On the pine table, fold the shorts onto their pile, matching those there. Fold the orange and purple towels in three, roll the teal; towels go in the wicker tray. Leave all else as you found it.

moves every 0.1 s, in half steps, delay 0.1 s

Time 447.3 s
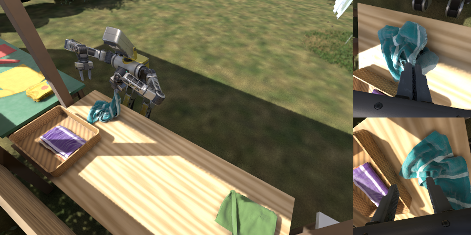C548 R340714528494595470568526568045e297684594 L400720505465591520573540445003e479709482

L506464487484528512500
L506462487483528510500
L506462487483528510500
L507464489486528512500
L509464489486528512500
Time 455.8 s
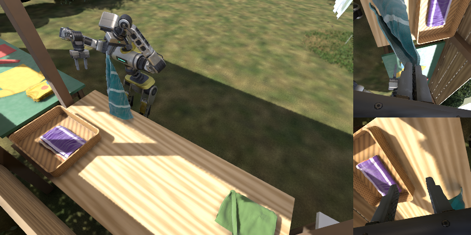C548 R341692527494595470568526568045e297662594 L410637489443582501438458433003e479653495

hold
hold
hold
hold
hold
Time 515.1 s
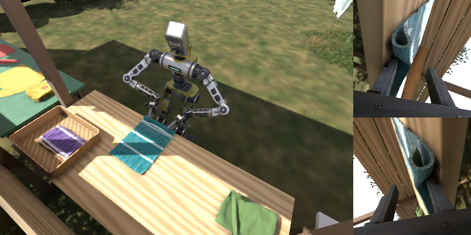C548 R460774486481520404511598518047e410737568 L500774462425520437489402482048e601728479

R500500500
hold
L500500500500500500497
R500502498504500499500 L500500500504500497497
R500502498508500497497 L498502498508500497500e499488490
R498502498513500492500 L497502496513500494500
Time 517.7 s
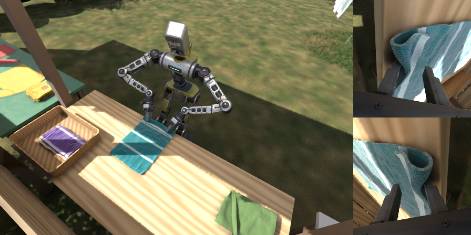C548 R459776484497571430539566564037e402722562 L498776459441571463461434436038e597712469

R500506502511500492500e497484492 L500506502513500492500
R500506502513500492495 L502506502515500490495
R502508502515500492500 L503508504515500490500
R503508504511500492495 L503506504509500495495
R503506506 L503506506504500497500e495494497
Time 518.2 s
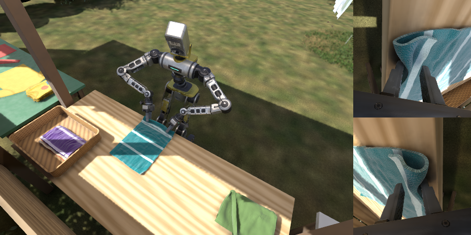C548 R459778484502578438543555571022e402718561 L498778460447580471456445429023e595709467

R503506508502500500495 L505506507502500498495
R505506509502500500500 L503506510502500500500
R505504507502500500495 L503504508502500500495
R505504505 L503502506
R503502504500500498496 L503502504500500500496
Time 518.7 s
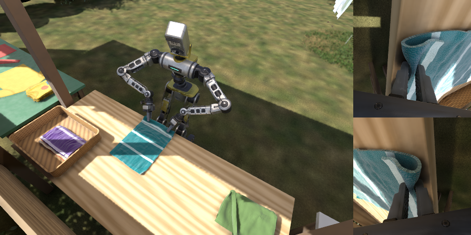C548 R460779486503580440544553572013e402719561 L499779462447581473456447428013e595708467

hold
R500500500500500500497 L500500500500500500497
hold
hold
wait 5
R503496506498500502500 L505498505498500500500
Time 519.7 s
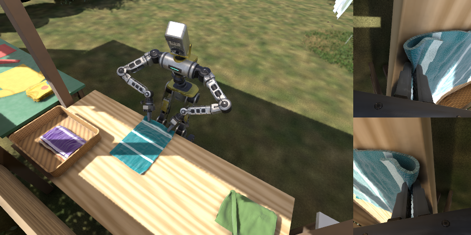C548 R460780486503580440544553572005e402719561 L500779462447581473456447428005e595708467

R508494511495500505500 L508494511494500503500
R513490520491500505500 L513490520489500508500
R516488526487500508500 L516488526487500508500
R517488532485500510500 L519488532485500508500
R521492533483500510500 L521490533485500508500
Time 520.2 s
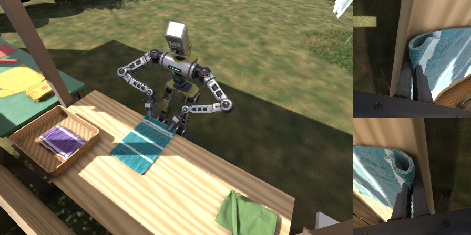C548 R463777491499575434541560568005e403722563 L502777467444576467458439432005e600711470

R524494539485500508500 L524494539485500510500
R528494545487500508500 L526496545487500508500
R526496545487500508500e513528504 L526496545487500508500
R526496541487500508500 L526496541487500508500
R518496530489500508500 L521496531489500508500
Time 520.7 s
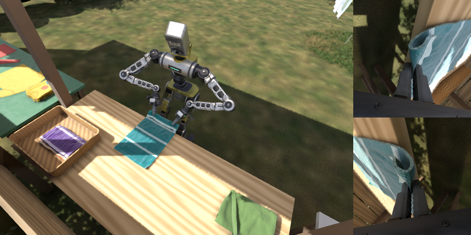C548 R470776502494565425536572559005e406730565 L509776478438566458464428440005e607715477

R513496518493500505500 L511494519493500505500
R505496507506500497500 L503494508504500497500
R500494500518500487500 L500494500517500490500
R495488493524500485500 L495490491524500485500e489464477
R492484489526500484500 L492484487526502484500e485460478
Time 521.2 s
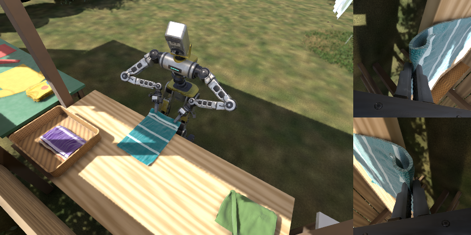C548 R472774505496569428538568562005e405729565 L511774481440569460462432438005e607712476

R492484485526500484500 L492484485528500484500
R490486485528500484500 L492486487528500482500
R490488487528500484500 L492490487528500482500
R492492487526500482500 L492494489528500484500
R494496487526500482500 L492494489528500484500
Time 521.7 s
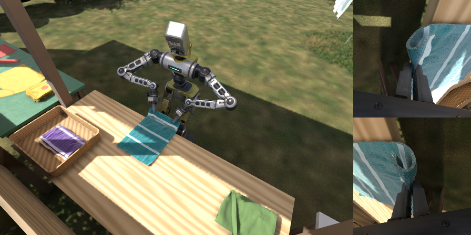C548 R469770501507584446547545576005e401719563 L509771477452585480453455424005e603704471

R492496487526500484500 L492496489528500484500
R492496489528500484500 L492498487526500484500
R492498489528500484500 L492496487526500484500
R492498487526500484500 L492496489528500482500
R492498487526500484500 L492498489528500482500
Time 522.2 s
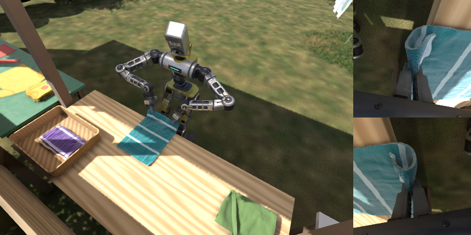C548 R467770498520593468551518584005e400713560 L507769473465594501448482416005e595700466

R492498487526500482500e504486483 L492500489526500484500
R492498489526500482500 L492500489526500484500
R492500489526500484500 L492500489528498484500
R494502487528500484500 L492502487528498484500
R494504487528500484500 L492504487526500484500e454502486
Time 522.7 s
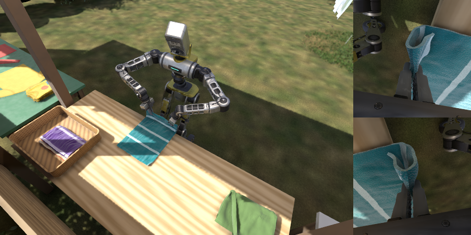C548 R465769494534593491552489585005e402712555 L505769470479595525448511415005e585701462

R492506489526500484500 L492506489526500484500
R492506489526500484500 L492506489526500482500
R492508489526500484500 L494508489526500482500
R492510489526500484500 L494508487526500484500
R492508489526500484500 L492508487526500484500
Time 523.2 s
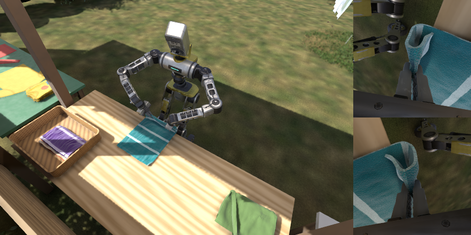C548 R463771491548587513548461579005e407715548 L503771467493588547452539421005e572704460

R494508489526500484500 L492510489526500484500
R494510489526502484500 L494510489526500484500
R494512489526502482500 L495510491526498486500
R492512489524502483500 L493510491526498486500
R495512491522502485500 L495514491526498486500
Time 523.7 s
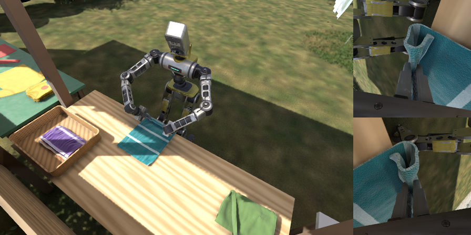C548 R462773488561572532540437566005e417720539 L501773464504574567459563433005e557711460

R495512493520502485500 L495512491523498489500
R495510495516502488505 L497510492517498492500
R497506496513502492500 L497508496513498492500
R500504498 L500504498
hold
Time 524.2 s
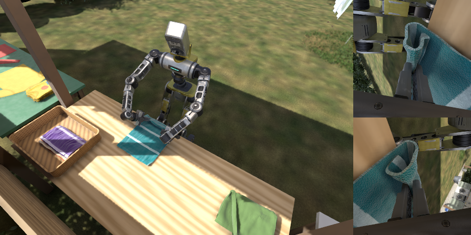C548 R460775487569560540534424555005e425722534 L500776462508561579466576445005e546716464

hold
hold
R498500500
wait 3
R502498502500500498510 L500498502500500500510
R503494504500500498511 L503496504500500500511
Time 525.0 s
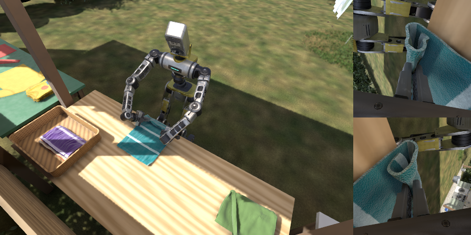C548 R460776486569560541534424555005e425722533 L500776462508561579467576445005e545716464

R503494506 L503494504
R503494504502500500508 L503494504502500500508
R503494504 L503494504
R503494504 L503494506500500500500
hold
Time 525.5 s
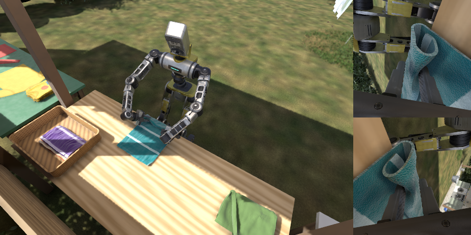C548 R461774487569559541533423554024e424722534 L500774463508560579467577445024e547716463

hold
hold
R491492495 L498492488
R480484487 L496484474500500500503
R467474480 L495474462
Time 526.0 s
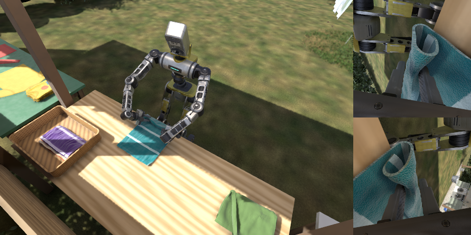C548 R460773487569559541533423554024e424721533 L500773462508560579467577445024e546715463

R462470477498500502503 L494470458498500500500
R473470481491500507500 L496470468491500505500
R486472490483498510500e464472517 L498474484483502510500e540462480
R495476497476498515500e446470532 L499474494476502513500
R501476496472500518500 L496476501472500514503
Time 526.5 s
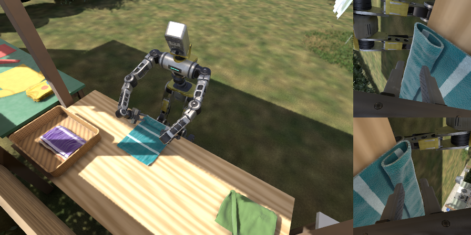C548 R453765483565566536537430561027e419714535 L499766454506567574462570439027e549707461

R503478495472500518500 L494478503470500516500
R505478495472500518504 L494478503470500518500
R507480495470500518500 L494478503470500518500
R508480497470500518500 L495480505470500516500
R508482497472498520500 L495484507470502516500
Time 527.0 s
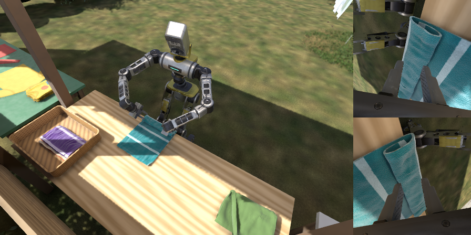C548 R455760482552584516547456576031e409709544 L498760455494585552454544423030e566699458

R508484497472498520500 L495486507470502516503e549474503
R510488499470500518500 L495488507470500518500e545474504
R506490499470500518504 L495490507470500518500
R506494499472500518500 L497494505472500516500
R506498501472500518500 L498496502472500516504
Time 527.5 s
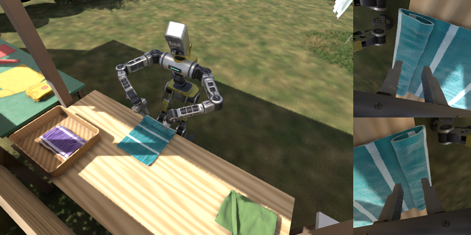C548 R456756481537593495552484584035e404705549 L497757457481594529449515416033e576694459

R505500503470500518500e485484522 L501500504470500516500
R503500504470500518505 L503500506470502518503
R503502504470500518500 L503502506470502518500
R503504506472500518500 L503504506470500518500
R505502507472500518500 L505504507470500518500
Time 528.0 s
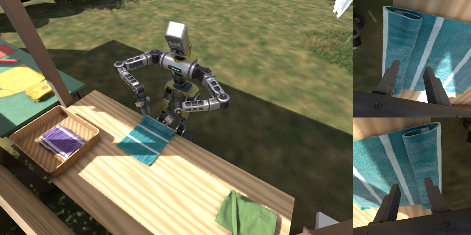C548 R458756482521593469552516584040e401703555 L497756458466594503448484416040e587693462

R505502509470500518504 L507502507470500518505
R505504509470498518500 L507502509472500518500
R504504512470500518503 L508504511472500518500
R506504511470500518500 L508504511470500516500
R508504511470500518500 L508504511470500516505
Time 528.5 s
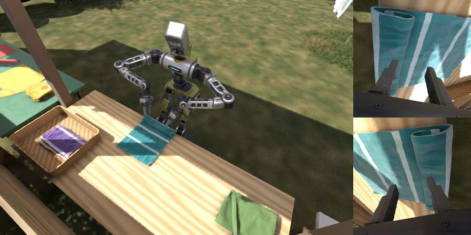C548 R459757484506583445546546576047e399705559 L498757460451584479454454424045e596696466

R508504513470500518500 L508504511470500518500
R508504513470500518505 L508504513468500519500
R508504515470500518500 L508506515468500519500
R510508517470500518503 L510508517470500518505
R513512518470500518500 L513510518470500518500e517532518
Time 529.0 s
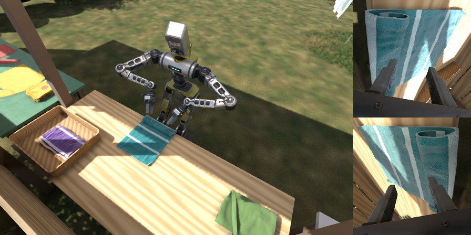C548 R461758488494565425536572559052e400714561 L501758464438566458464428441050e603704471

R513512520470500518503 L513512520468500519503e512534516
R513514524468500519500 L513514522468500519500
R516518528468500519503e525550503 L516516526470500518503
R523524533472500518500e526550500 L521522533470500518500
R526528539474500516503e531554504 L524528539472502516503
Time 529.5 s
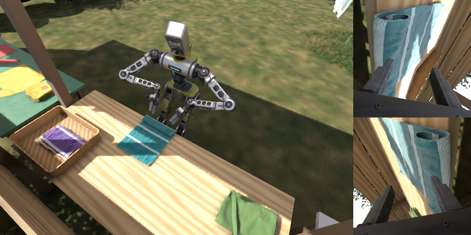C548 R465762494485540410523590537061e405727563 L505762470429541443477410463061e606714475

R523536537476500513500e531552508 L522536539476502515500
R518544530478500513500e531546508 L516542530478500513500
R510548513487500508500e525532505 L508548515485500508500
R502550500e514520502 L500550500
R495542493 L495544493
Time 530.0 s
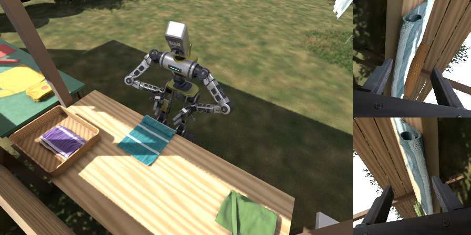C548 R470774502481520404511598518064e413740564 L510774478425519437489402483064e603728480

R493532491500500500500 L493532491
R495516493 L495516493
hold
hold
R500500500
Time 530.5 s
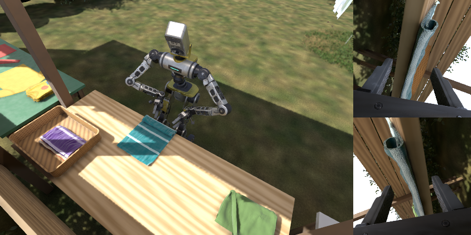C548 R469780501481520404511598518064e414741564 L508780477425520437489402483064e601730480

hold
R495500493 L497500494
R492500487 L492500487
R487500480 L487500478
R484500474 L484500474
R482498472 L482498474
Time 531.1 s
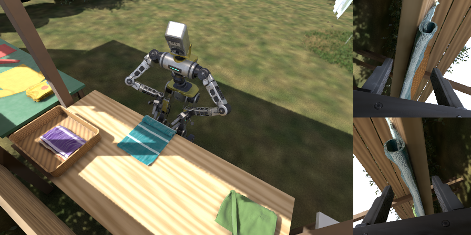C548 R467780497481520404511598518064e413740564 L507780473425520437489402483064e601729479

R484496474e492484489 L484496474
R487496478 L487496478
R490496483500500500497 L490496483500500500497
R492494489 L492494489
R495490493500500500495 L495490493500500500496
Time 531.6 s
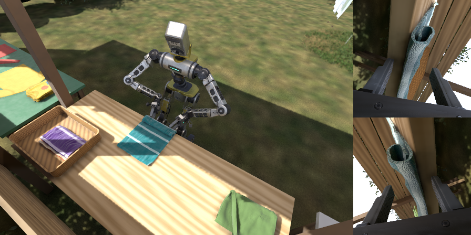C548 R463778491481520404511598518061e411736562 L503779467425520437489402483061e599728477

R497484496 L497482496502500500500
R500476498502500500496 L500476498502500500497e505482493
R498476498506500497500 L500476498504500497500
R497480496509500495500 L497482494509500495500
R494488489511500492500 L492488489513500492500
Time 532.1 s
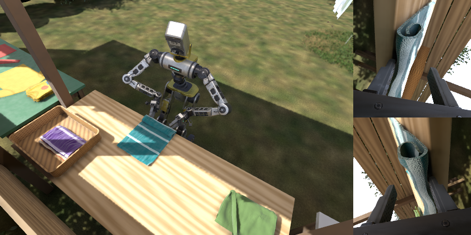C548 R463773490481524405513597522053e409733562 L502773466426524438487403479054e600724476

R490498483515500492500 L490496483515500490500
R485502478517500490500 L487502478515500490500
R487504476517500490497 L487504476517500490497
R487504478519500489500e486470490 L487504480519500489500
R490504483520500487500e486468490 L490504483520500487500
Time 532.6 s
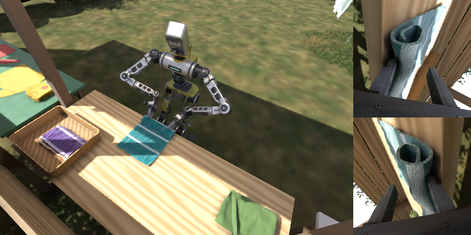C548 R460774485484539409522591536050e406727561 L499773461429540442478409465051e599719473

R492504487522500487500 L492504487522500487500
R492504489524500487500 L494504489524500485500
R492504489524500485500 L494506489524500485500
R495504491524500485500 L495506491524500485500
R495504493522500487500 L495506495524500487500
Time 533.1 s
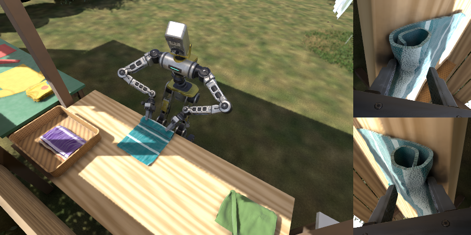C548 R458775482491560420533577554050e403719559 L497775458435560453467422447051e597712469

R497504496520500487500 L497504496520500487500
R498504498517500490500 L499504496517500490500e484472486
R498502498511500494500 L500502498511500494500
R500502500506500497500 L498500500506500497500
R502500500 L500500500
